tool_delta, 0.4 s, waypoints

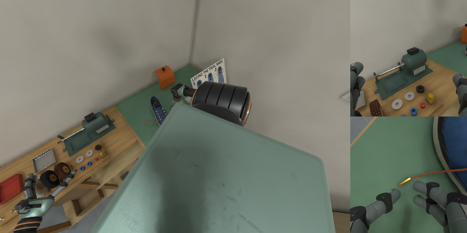R 15 788 563, -1 100 -1, -100 -1 -3, 18, tips 0 -21 145, 12 14 146, -12 14 146. L -537 574 59, -20 19 96, 97 20 16, 126, tips 0 75 145, 12 -74 147, -12 -74 147. Base. Head -62 57. Camera 1649, 0 84 54, 100 0 0

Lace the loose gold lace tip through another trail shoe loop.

R502504500501500411492t500508499i500496499m500496499 L500500500500500500500 B500500500 E501500
